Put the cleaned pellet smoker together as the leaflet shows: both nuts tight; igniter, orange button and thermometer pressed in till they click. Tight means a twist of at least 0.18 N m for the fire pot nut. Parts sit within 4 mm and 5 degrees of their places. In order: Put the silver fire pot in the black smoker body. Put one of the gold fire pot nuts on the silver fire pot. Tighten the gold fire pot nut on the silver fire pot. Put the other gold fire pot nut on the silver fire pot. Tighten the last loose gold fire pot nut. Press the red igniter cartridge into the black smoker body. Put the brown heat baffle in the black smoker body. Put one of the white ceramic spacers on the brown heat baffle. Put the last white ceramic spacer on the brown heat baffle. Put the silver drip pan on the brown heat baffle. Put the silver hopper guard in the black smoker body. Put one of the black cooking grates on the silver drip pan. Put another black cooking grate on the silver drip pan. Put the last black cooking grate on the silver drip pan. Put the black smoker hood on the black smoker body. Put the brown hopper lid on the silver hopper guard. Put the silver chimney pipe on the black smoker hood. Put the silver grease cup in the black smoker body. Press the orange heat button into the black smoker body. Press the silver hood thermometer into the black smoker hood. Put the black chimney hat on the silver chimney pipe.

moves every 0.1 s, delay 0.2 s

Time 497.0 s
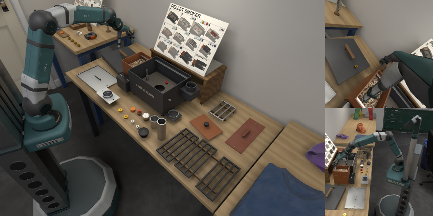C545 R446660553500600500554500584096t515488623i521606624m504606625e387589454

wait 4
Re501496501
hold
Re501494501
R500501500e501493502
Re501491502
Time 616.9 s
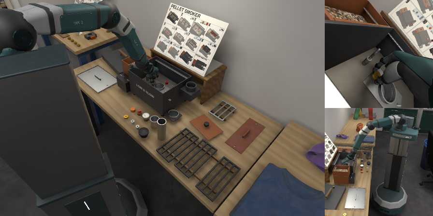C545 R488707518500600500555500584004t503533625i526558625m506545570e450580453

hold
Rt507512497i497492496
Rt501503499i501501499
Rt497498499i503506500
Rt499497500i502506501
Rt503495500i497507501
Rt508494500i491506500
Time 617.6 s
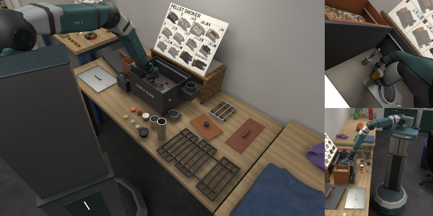C545 R488707518500600500555500584008t503531625i528563625m506545570e450580453

Rt512495500i489504500
Rt499501500i501499500
Rt503499500i498500500m500499502
Rt505498500i497500500m500499504
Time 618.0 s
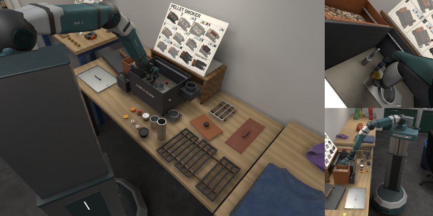C545 R488707518500600500555500583016t510527624i519569625m506545570e450580453

Ri494501500
Rt506507500i496498500
Rt502506500i498496500
hold
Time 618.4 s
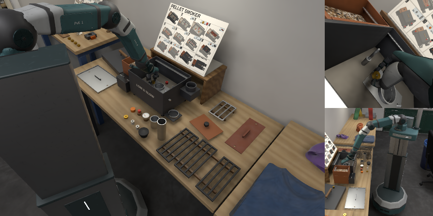C545 R488707518500600500555500583015t514526625i516568625m506544574e450580453

Rt501500499i500495500
Rt501506499i500496499
Rt502513497i501491498m500500497
Rt502520495i502487496
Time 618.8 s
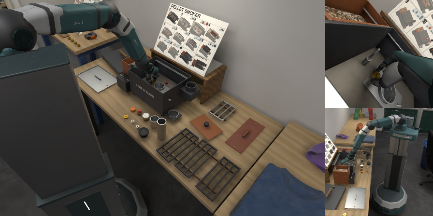C545 R488707518500600500555500583013t514527625i515565626m506544574e450580453

Ri502486495m500500497
Rt501519494i502485495m500500497
Rm500500497
Rm500500497
Rm500500497
